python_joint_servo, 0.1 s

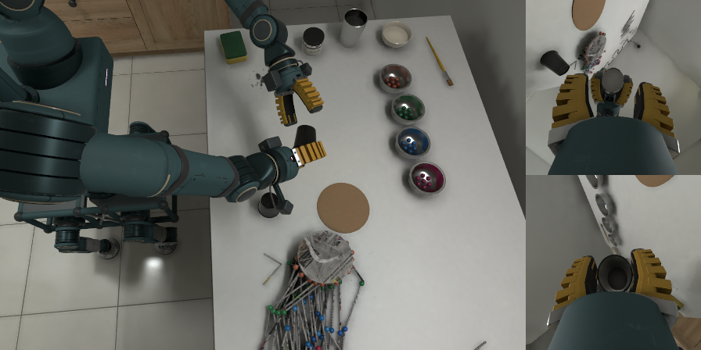R joints 17 40 4 111 133 29 109, 655 -198 186, 78 40 -48, -55 7 -83, 47. L joints 30 81 62 89 140 -16 64, 655 -100 197, 30 -89 -34, 55 -13 83, 61. Torso joints 95. Camera 527 -518 896, 4 37 -93, 100 -9 1
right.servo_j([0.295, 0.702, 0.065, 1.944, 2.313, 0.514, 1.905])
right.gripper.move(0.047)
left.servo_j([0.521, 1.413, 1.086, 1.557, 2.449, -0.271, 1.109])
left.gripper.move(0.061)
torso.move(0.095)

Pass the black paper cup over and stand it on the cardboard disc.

right.servo_j([0.270, 0.718, 0.023, 1.889, 2.263, 0.475, 1.826])
right.gripper.move(0.044)
left.servo_j([0.565, 1.404, 1.106, 1.605, 2.384, -0.301, 1.012])
left.gripper.move(0.060)
